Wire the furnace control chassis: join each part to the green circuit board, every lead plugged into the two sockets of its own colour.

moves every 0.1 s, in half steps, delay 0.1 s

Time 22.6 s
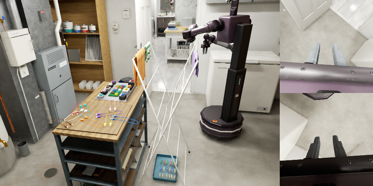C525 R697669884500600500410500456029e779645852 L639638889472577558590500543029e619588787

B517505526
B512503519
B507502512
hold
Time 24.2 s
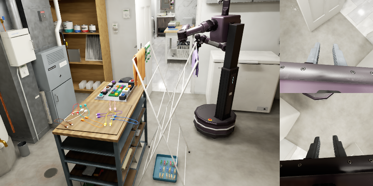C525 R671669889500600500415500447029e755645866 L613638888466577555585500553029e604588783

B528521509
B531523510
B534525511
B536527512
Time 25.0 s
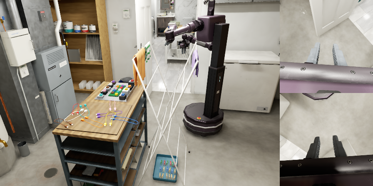C525 R631669898500600500419500441029e718645881 L573638893463577552581500558029e573588787

B546534515
B548536516
B549537516
B550537517
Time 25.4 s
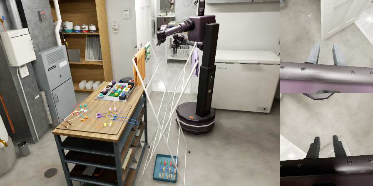C525 R599669903500600500422500437029e684645891 L542638894460577550578500563029e545588789

B552539517
B553540518
B554540518
B555540518
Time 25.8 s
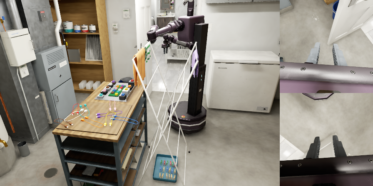C525 R568669906500600500426500433029e653645899 L511638894457577548574500567029e519588790

B556541518
B556542518
B556542519
B556542519
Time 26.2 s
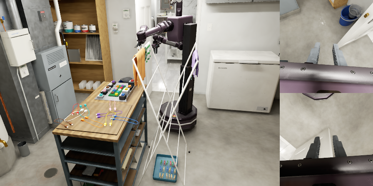C525 R538669908500600500429500429029e628645904 L482638893455577546571500570029e499588789

B556542519
B556542518
B555541518
B555541518
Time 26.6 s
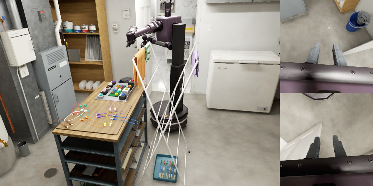C525 R504669907500600500433500425029e594645909 L449638890452577543567500574029e472588787

B555541519
B554540518
B553539518
B552539517
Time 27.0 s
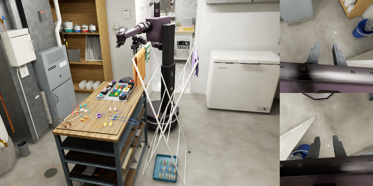C525 R472669905500600500438500422029e561645912 L417638884450577540562500578029e446588783

B551538517
B549537516
B547535516
B546534515
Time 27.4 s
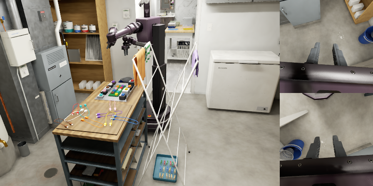C525 R441669902500600500442500419029e530645912 L388638878448577538558500581029e422588778

B545533515
B543532514
B541530513
B538528512
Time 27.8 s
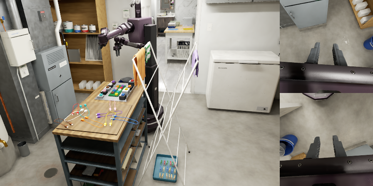C525 R415669897500600500446500416029e503645912 L363638871446577535555500584029e401588773

B536527512
B534525512
B532523511
B529521509
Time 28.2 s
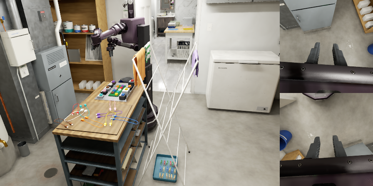C525 R394669893500600500449500414029e481645911 L343638865445577533552500586029e384588768

B526519508
B523517508
B521515507
B518513506
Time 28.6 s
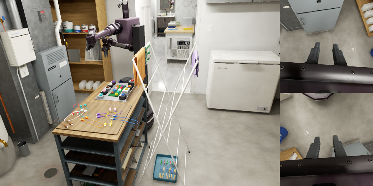C525 R380669889500600500451500413029e465645909 L329638860444577532549500587029e372588764

B515511505
B512509504
B509507503
B506505502
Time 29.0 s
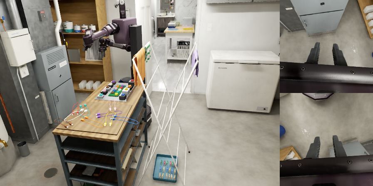C525 R371669887500600500452500412029e454645908 L321638857444577531548500588029e364588761

B503502501
B502500502
B504498507
B508496515
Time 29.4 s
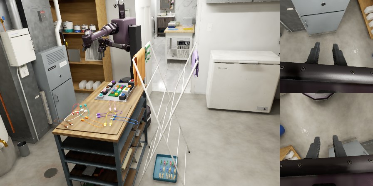C525 R370669887500600500453500412029e453645908 L320638856443576531548500588029e363588761

B513494523
B518493531
B522491538
B525489545
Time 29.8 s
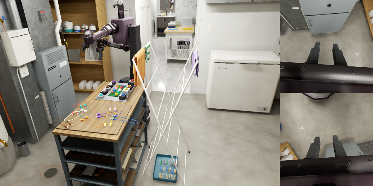C525 R363669885500600500460500408029e445645912 L316638851441577526540500591029e366589759

B528488551
B531487557
B535486563
B538485567
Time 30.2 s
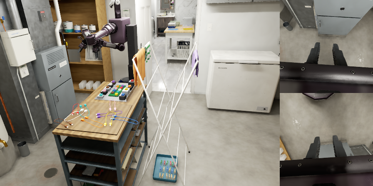C525 R350669880500600500475500403029e428645920 L309638839438576516525500597029e373589757

B540485571
B542484575
B544483578
B545482580
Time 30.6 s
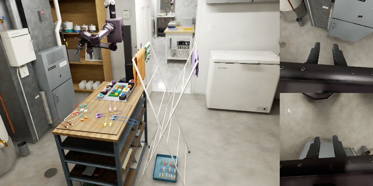C525 R333669869500600500497500400029e401645925 L303638820436577502503500600029e383588754

B545482581
B546483582
B546483582
B545483581
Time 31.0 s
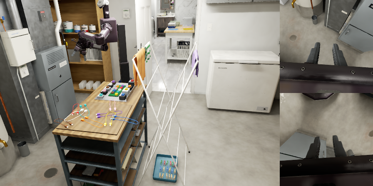C525 R317669852500600500525500403029e363645924 L301638796438577484475500597029e398588755

B544483579
B543483576
B541484573
B539485570
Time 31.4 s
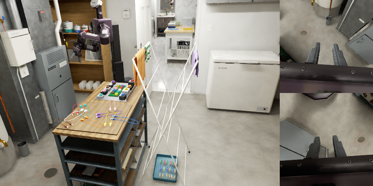C525 R307669834500600500548500412029e335645914 L305638775443577470453500588029e409588759

B536485565
B533486560
B530488554
B526489547
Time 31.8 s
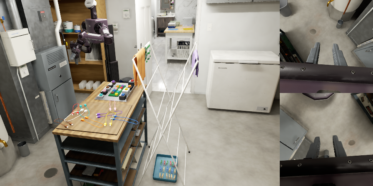C525 R303669818500600500563500422029e315645903 L312638760450577460437500578029e417588764

B522490541
B519492534
B515494527
B510495519
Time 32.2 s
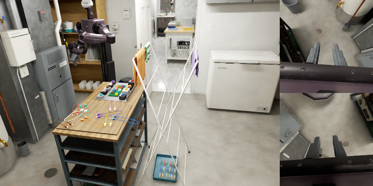C525 R302669809500600500571500429029e306645896 L317638753454577455430500571029e421588766

B506497511
hold
hold
hold
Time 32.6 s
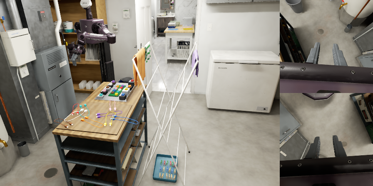C525 R302669807500600500573500431029e303645893 L318638751455577454428500569029e422588768

hold
hold
hold
B502500501
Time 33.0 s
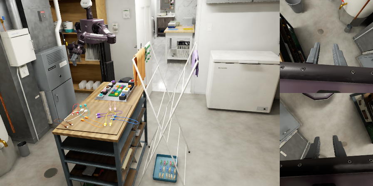C525 R302669807500600500572500431029e303645893 L318638751455577454428500569029e422589768

B506499505
B511498510
R499500501 B516497514
B521496518
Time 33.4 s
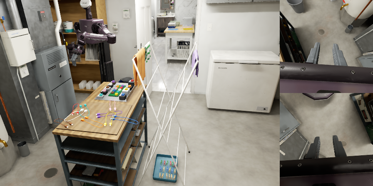C525 R301669803500600500574500433029e299645888 L318638748457576452426500567029e421589767

B526495522
B531494526
B535494530
B539494533
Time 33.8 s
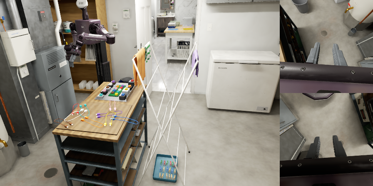C525 R297669793500600500579500438029e291645880 L318638739460577450422500562029e420589765

B542493536
B545492539
B548492542
B550492543
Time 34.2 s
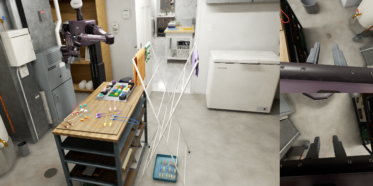C525 R292669775500600500585500448029e278645861 L319638723466577445415500553029e418589761

B552492545
B554492546
B555492547
B555491548
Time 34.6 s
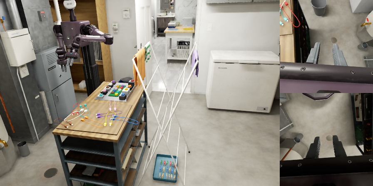C525 R290669752500600500592500460029e263645836 L324638704474577441408500540029e416588756

B555491547
B555492546
B553492546
B551492545
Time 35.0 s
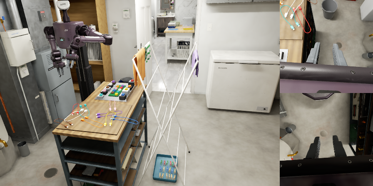C525 R290669728501600500596500474029e252645807 L331638686483577438404500527029e415588750

B550492543
B548492541
B544493538
B541493535
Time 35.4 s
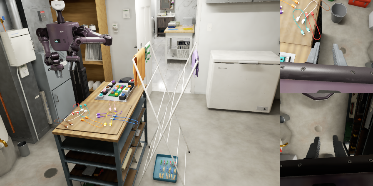C525 R294669706500600500599500486029e245645780 L340638670491577436401500514029e414588745

B538493532
B534494529
B529495525
B524496521
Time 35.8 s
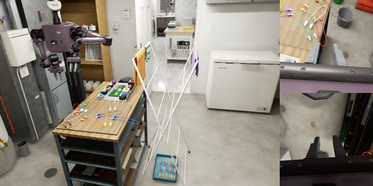C525 R299669690500600500600500497029e243645754 L348638659498577436400500503029e415588740

B519496517
B515497513
B510498509
hold
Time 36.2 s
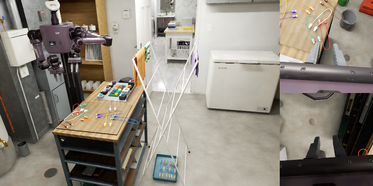C525 R301669684500600500600500501029e242645746 L352638654500577436400500499029e415588739

B503499504
B505496510
B511492519
B516488528
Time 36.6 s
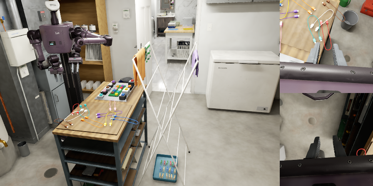C525 R303669683500600500600500503029e242645744 L354638655502576435400500497029e415588739

B522485536
B526482544
B531479551
B534477558
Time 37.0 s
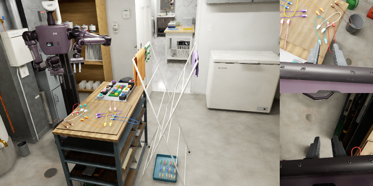C525 R306669674500600500599500515029e240645730 L361638652509577436401500485029e412589743

B538475564
B541474569
B543472573
B545471576
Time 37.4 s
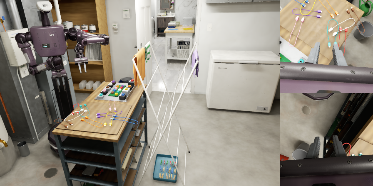C525 R316669662500600500594500535029e240645705 L374638652522576439406500466029e406589751

B547470579
B548470580
B548469580
B548469580
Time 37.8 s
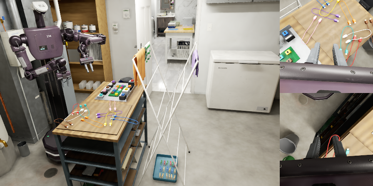C525 R333669650500600500581500559029e249645666 L391638655537577448419500441029e393588760

B547470579
B545472575
B542473572
B539474567
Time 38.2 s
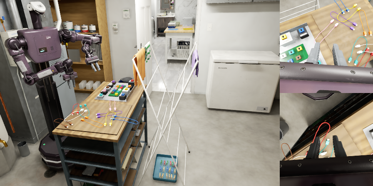C525 R349669643500600501565500576029e264645640 L405638662549577458435500424029e383588765

B536476562
B533478555
B529481549
B524483542
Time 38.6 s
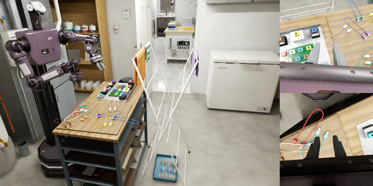C525 R361669641500600500552500585029e276645626 L413638668555577466447500415029e376588766

B519487533
B514490524
B510493517
B505496509
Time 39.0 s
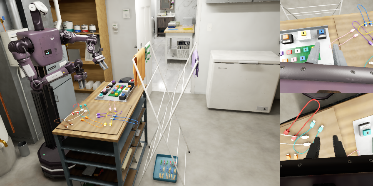C525 R369669641500600500544500590029e285645616 L418639673557577471456499410029e370588767

hold
hold
hold
hold
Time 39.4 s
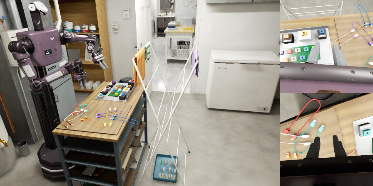C525 R368669640500600500543500590029e286645615 L417638673558576472456500410029e370589766

hold
hold
hold
hold
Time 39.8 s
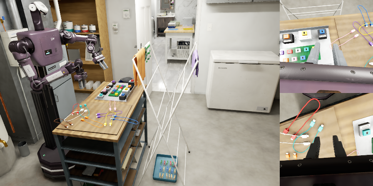C525 R369669640500600500543500590029e286645615 L417638673558577472456500410029e370589766

hold
R501496487491500489500 L497500486501506499500
R508492472481500476500 L500504469503512497500
R512498453473502465500 L502516452503518497500
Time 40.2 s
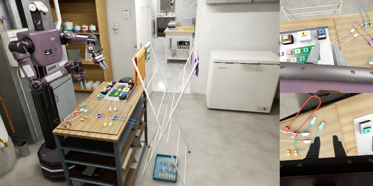C525 R370668638509599494543502590029e285646608 L418639670557576470452501412029e371590764

R516506440468502458500 L504532439503524497500
R521514433466502455500 L505546429503530497500
R525518429468502455500 L506554425504534499500
R525522423471502458500 L509560422504536499500
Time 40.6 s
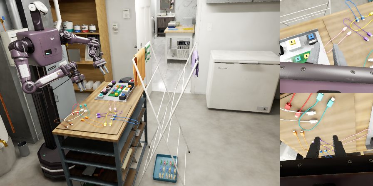C525 R375670624540586470547509588029e288637577 L420648655551577460435504424029e374598758

R523524422477504463500 L511564421504538499500
R525524421483504469500 L509566422503538500500
R523524425487502473500 L508566424500538500500
R522526426493502479500 L506568425499538501500
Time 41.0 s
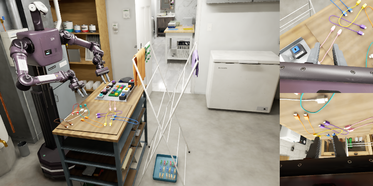C525 R381675608557571458551509585029e297620559 L423661640539578451418506443029e376605750

R520526428497502486500 L508572426499538501500e519524432
R518528431503500491500 L508574429497538503500
R516528435507500496500 L509574433497536503500
R515530445508502500500 L506576442496530504500
